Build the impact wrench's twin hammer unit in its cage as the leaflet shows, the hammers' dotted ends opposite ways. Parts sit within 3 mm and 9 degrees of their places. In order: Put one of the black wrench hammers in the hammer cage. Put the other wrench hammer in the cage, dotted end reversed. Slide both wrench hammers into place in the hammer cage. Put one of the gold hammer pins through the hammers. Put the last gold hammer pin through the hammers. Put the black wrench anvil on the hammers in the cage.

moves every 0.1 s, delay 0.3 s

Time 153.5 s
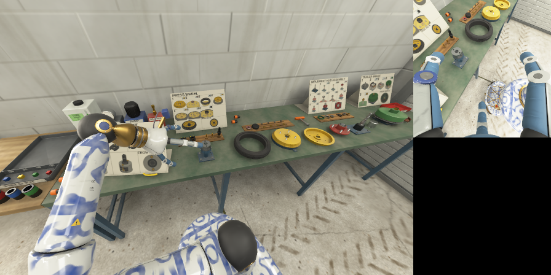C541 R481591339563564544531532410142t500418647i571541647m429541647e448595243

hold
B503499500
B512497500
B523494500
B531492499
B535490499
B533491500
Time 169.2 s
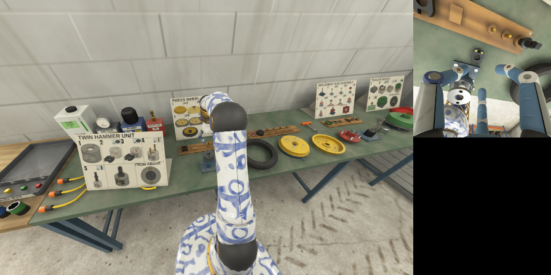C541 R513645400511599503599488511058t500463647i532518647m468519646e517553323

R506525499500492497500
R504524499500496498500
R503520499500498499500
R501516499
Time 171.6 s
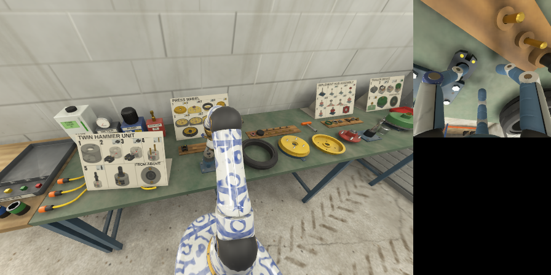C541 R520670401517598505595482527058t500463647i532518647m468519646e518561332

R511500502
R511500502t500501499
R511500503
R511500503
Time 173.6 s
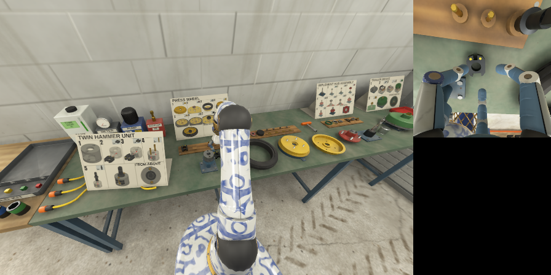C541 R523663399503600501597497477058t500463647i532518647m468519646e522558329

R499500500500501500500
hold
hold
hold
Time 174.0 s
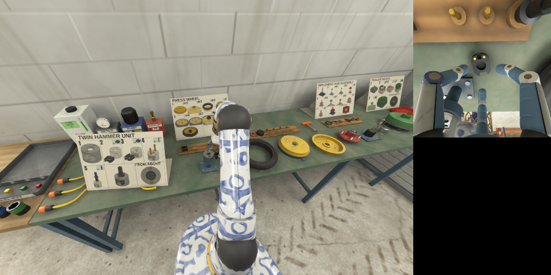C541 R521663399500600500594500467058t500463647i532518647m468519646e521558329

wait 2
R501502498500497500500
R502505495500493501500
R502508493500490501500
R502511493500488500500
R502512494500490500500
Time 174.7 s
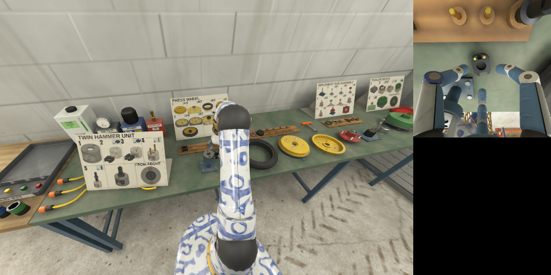C541 R522663398500600500596500471058t500463647i532518647m468519646e522558329

R502512496500494500500
R502513498e505504504
R501513499
R500508499
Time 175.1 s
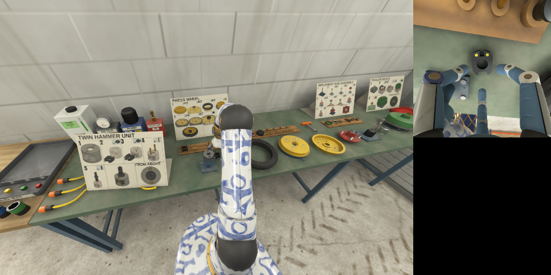C541 R522669395500600500599500486058t500463647i532518647m468519646e523558330

hold
hold
Rt500504500i497499500m502499500
Rt500506500i496498500m504498500
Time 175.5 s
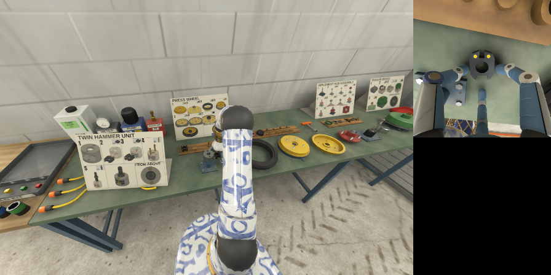C541 R523673395500600500599500486058t500463647i532519647m468519646e524560331

Rt500506500i496498500
Rt500506500i496497500m504498500
Rt500503500i496497500m504498500
Rt500500499i500499500m504498500
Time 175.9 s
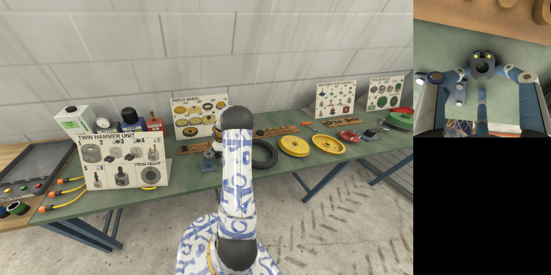C541 R523673395500600500599500486050t500469647i529517647m471517646e524560331

Rt500500499m504498500
Rm504497500
hold
Rm504497500
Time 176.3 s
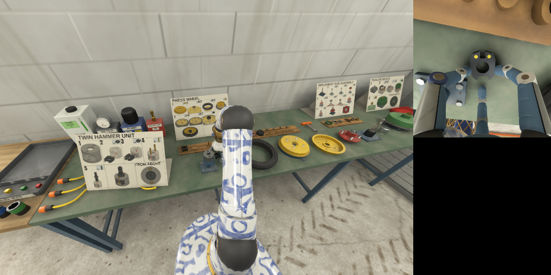C541 R523672395500600500599500486046t500469647i529517647m475515646e524560331

Rm504498500
Rm504498500
Rm504498500
Rm504498500
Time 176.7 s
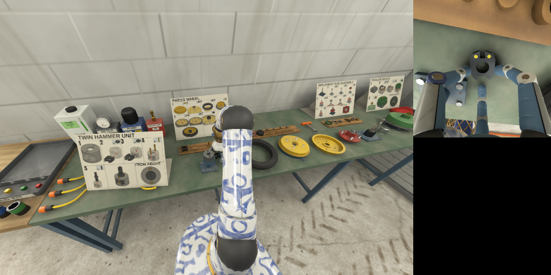C541 R523673395500600500599500486043t500469647i529517647m480512646e524560331

Rm504498500
Rm504498500
Rm504498500
Rm504497500
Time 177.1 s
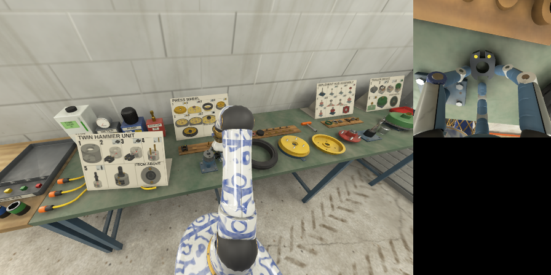C541 R523673395500600500599500486040t500469647i529517647m483510646e524560331

Rm504497500
Rm504497500
Rm504498500
Rm504498500
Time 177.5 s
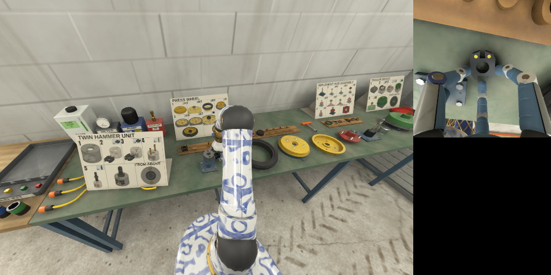C541 R523673395500600500599500486036t500469647i529517647m488507647e524560331

Rm504498500
Rm504497500
Rm505497500
Rt500503499i496497499m503498498
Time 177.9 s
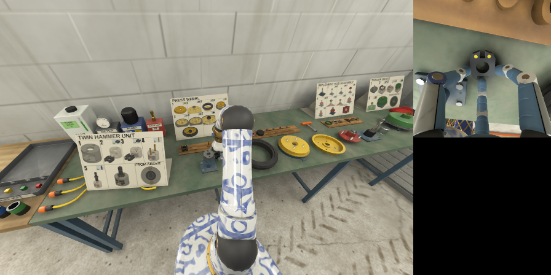C541 R523673395500600500599500486033t500469647i529517647m492505647e524560331

Rt500507498i491495497m506497495
Rt500510497i487493496m508495493
Ri489493496
Ri491491496m505497497
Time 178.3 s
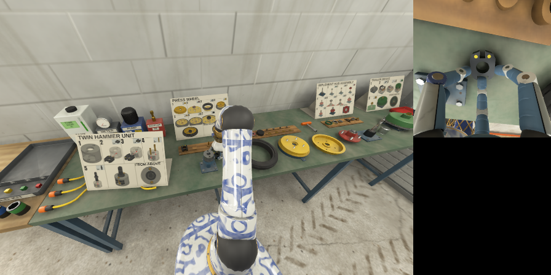C541 R523673395500600500599500486028t500470646i528517647m497502645e524560331

Rt500507498i493491497m503499498
Rt500506498i495492498m501500499
hold
R500498500i495492498
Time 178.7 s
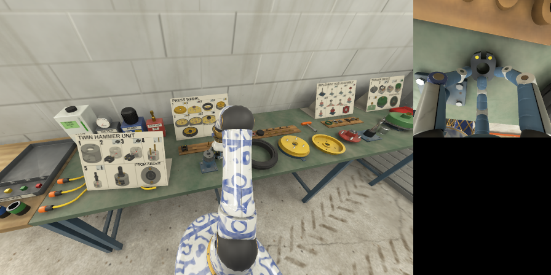C541 R523673395500600500599500486025t500471646i526517646m499501643e524560331

R500490500
R500480500
R500468500500502500500
R500458500500505500500i494491497m502499500
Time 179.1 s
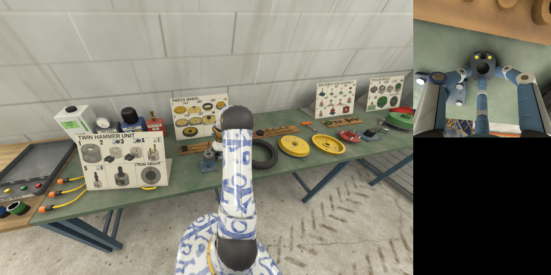C541 R523671395500600500599500486026t500471646i526517647m499501643e524559330

R500450500500507500500t500507498i493490497m503499499
R499449500500507500500t500508497i492489496m504498498
R492452503500507500500t500509497i491489496
R485459505499507500500
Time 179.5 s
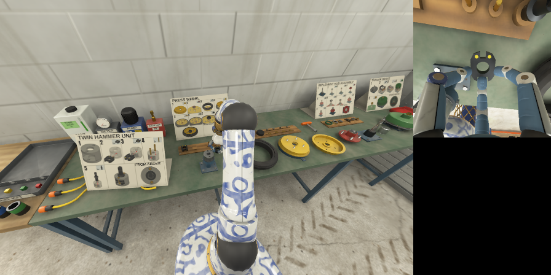C541 R523651395500600500598500479025t500471646i527516647m499501643e523553323

R481476506499506500500
R481492506500504500500m502498499
R488499505
R495500502
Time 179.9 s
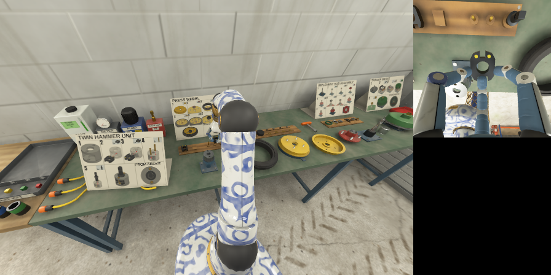C541 R516637397500600500595500469025t500471646i527516647m500500643e521550319

R499499501
R499499500
hold
hold
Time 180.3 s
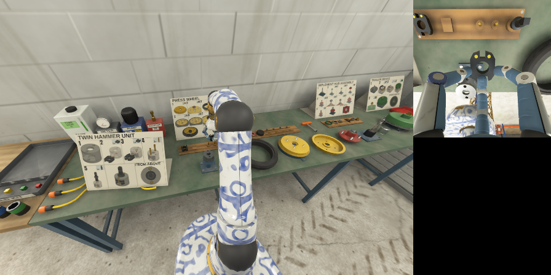C541 R514636398500600500595500469025t500471646i527516647m500500643e519551320

hold
R500500488501500500500
R499500474502500500500
R497500460503500500500
R497500452503500500500i491488495m502499499
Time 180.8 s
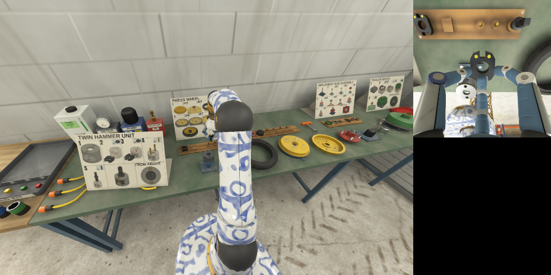C541 R514637397500600500595500469025t500471646i527516647m500500643e519550318

R497500447503500500500
R497501447504500500500
R497505448503500500500
R497510452502500500500
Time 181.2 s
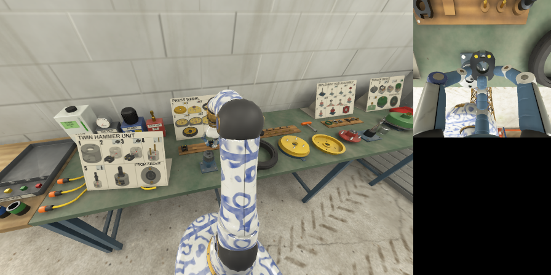C541 R512637380500600505595502469025t500471646i527516646m500500643e520540299

R498518467
R499524482
R498522499
R497516509
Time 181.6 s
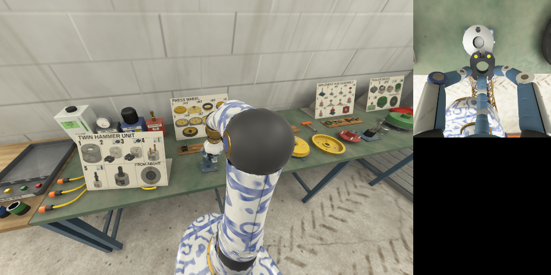C541 R511641358500599511595504469025t500470646i527516646m500500643e521536283

R497508513
R497502515
R497500514m501500499
R497500514
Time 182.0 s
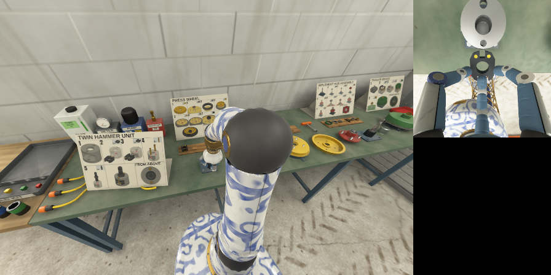C541 R510649359500600510595503469025t500470646i527516646m500500643e520537289

R497500512
R498500510
R499500507
R499500503
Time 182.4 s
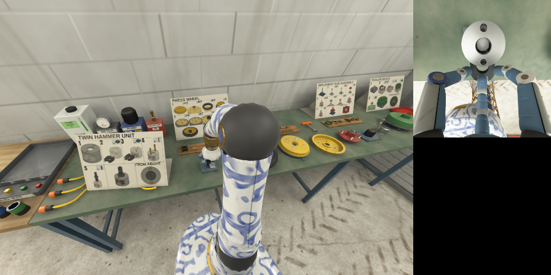C541 R509650365500600510595503469025t500471646i527516646m499501643e519539295

hold
R500499501m500499500
hold
hold
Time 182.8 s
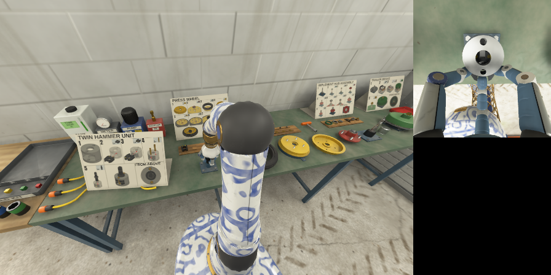C541 R508650367500600510595503469025t500471646i527516646m499501643e519539296

hold
R500502500
R500504501t500507498i493492497
Rt500502499i498497499
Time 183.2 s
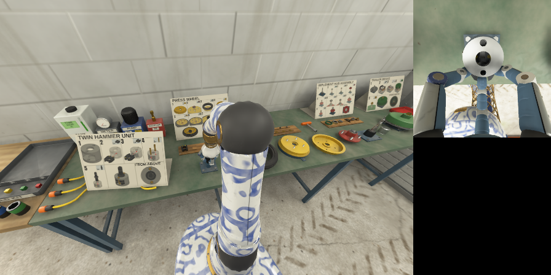C541 R508650367500600510595503469025t500471646i527516646m499500643e519539296

Rt500499500i501500500m499500500
R500500500t500499500i501500500m499501500
Rt500498500i502501500m498501500
Rt500498500i502501500m497502500
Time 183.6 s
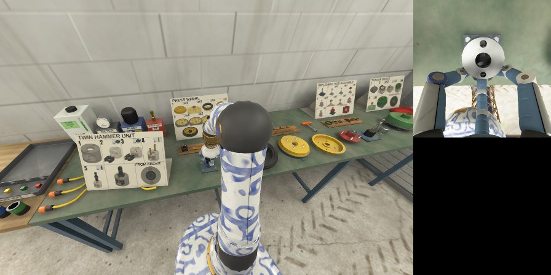C541 R508651367500599510595503469027t500469646i528517646m499500643e519539297

Rt500494500i505502500m492505501
Rt500492500i507504500m483510503
Rt500495500i505502500m479512503
Rt500499500i501501500m479513502
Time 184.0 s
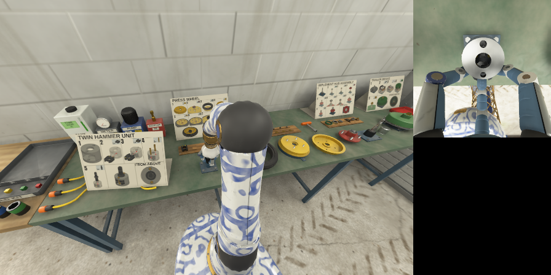C541 R508651368500599510595503469031t500467646i530518647m497501643e519540297

Rt500503500i498499500m485509501
Ri497498500
Ri496498500
hold
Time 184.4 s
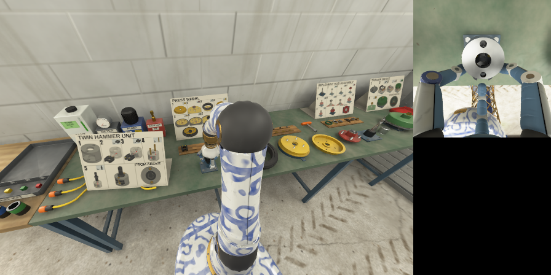C541 R508651368500599510595503469056t500462646i534520647m473515646e519540297

hold
R501489497t500499500i501500500m498501500
R501478494
R499469498503493501500
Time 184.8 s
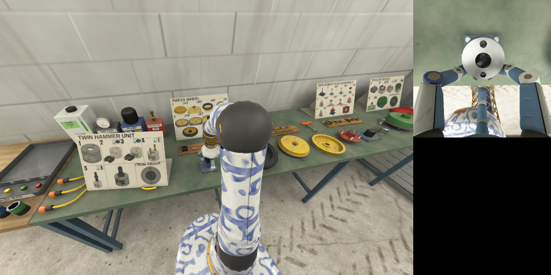C541 R508651368500599510595503469055t500464646i531518647m470518646e519540297

R495466505506484501500
R488476513510473500500
R481489519513463499500
R479497523515459496500
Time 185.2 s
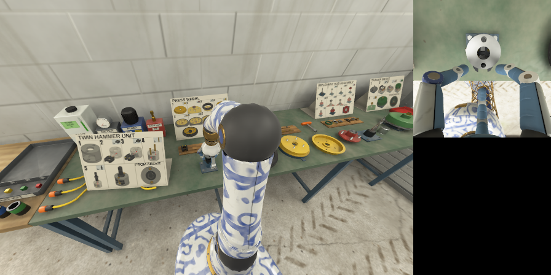C541 R507639367497599515598505480058t500463647i532518647m468518646e520537288

R478500524516458494500
R478501524515459492500
R478501525514459490500
R478502526512459487500
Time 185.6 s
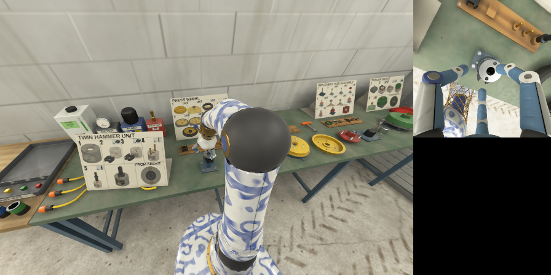C541 R500636376490595529595500532058t500463647i532518647m468518646e520537288

R477504525509459485500e500508526
R476507525506459483500
R478509525505459483500
R478512524502459483500
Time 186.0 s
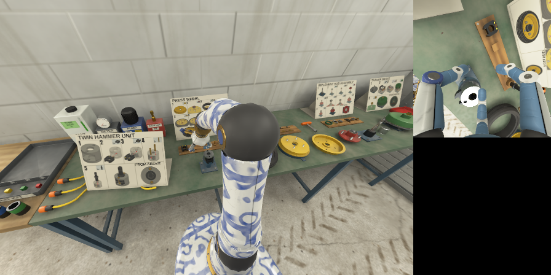C541 R488637389485591538549473583058t500463647i532518647m468518646e519539297

R480515523499460483500
R481517522497459484500
R481519521495459485500
R482520521493459486500
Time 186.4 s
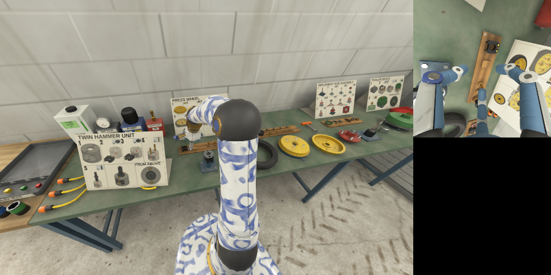C541 R479642399487594531483467593058t500463647i532518647m468518646e517547314

R483520520491459487500
R484519519490460489500
R485518518490464492500
R488515515493475495500
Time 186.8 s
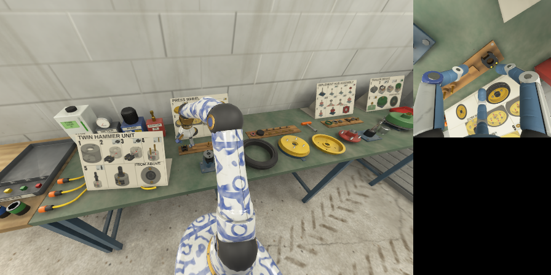C541 R472650407493598516431484571058t500463647i532518647m468518646e513562333

R492511510496487498500
R495505505499495500500
R497502503
hold
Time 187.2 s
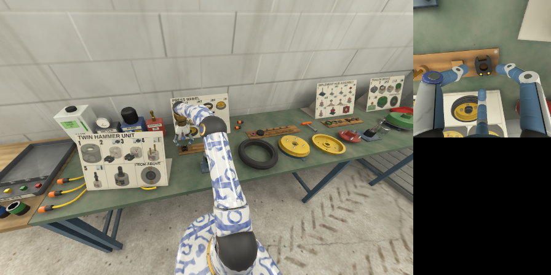C542 R466657413500600500406500534058t500463647i532518647m468518646e506580344

hold
R500500500500500500500
hold
hold
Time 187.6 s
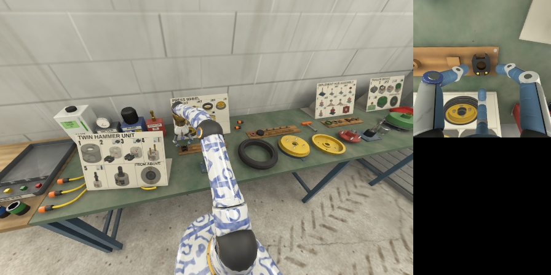C541 R465658414500600500405500531058t500463647i532518647m468518646e505582345

hold
R500506504500497500500
R499513507500494500500
R499517507500494500500
R499517505501496500500
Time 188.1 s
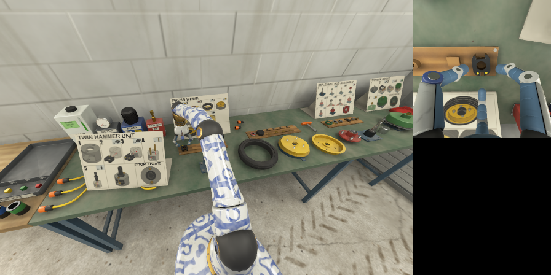C541 R465659415500600500404500529058t500463647i532518647m468518646e505583346

R500516503501498500500
R500514501500499500500
R500508500
R500502500
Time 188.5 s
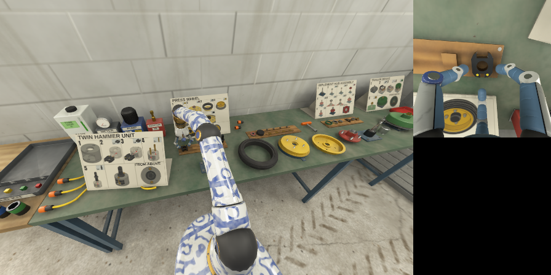C541 R465667417500600500403500523058t500463647i532518647m468518646e504588348

hold
Rt500503500i497499500m502499500
Rt500505500i495498500m504498500
hold
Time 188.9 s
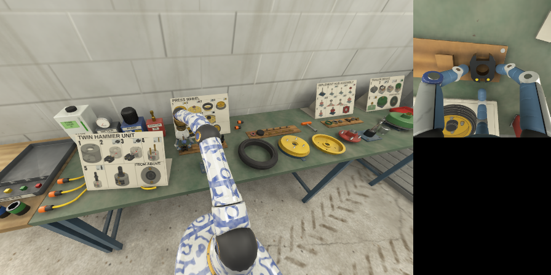C541 R465669418500600500403500523058t500463647i532518647m468518646e504589348

Rt500505500i496497500m504498500
Rt500505500i496497500m504498500
Rt500499500i500499500m504498500
Rt500499500m504498500
Rm504498500
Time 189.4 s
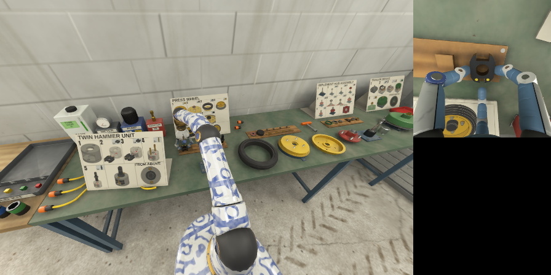C541 R465669418500600500403500523048t500468647i528517647m472516646e504589348

Rm504498501
Rm504498501
Rm504497500
Rm505497500
